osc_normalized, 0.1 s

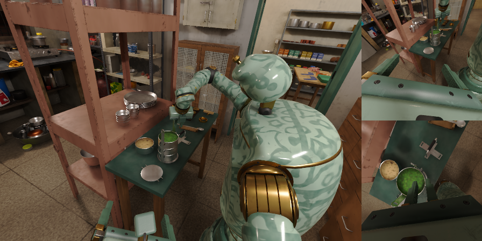R 429 -211 216, 19 -32 -93, -87 -50 -1, 20. L 337 353 339, 45 -80 -39, -87 -31 -38, 110. Base. Camera 212 531 689, 23 -83 -50, -95 -30 6

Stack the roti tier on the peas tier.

[0.050, -0.009, 0.057, -0.003, 0.005, 0.113, 0.54, 0.000, 0.000, 0.000, 0.000, 0.000, 0.000, -1.00, 0.000, 0.000, 0.000]
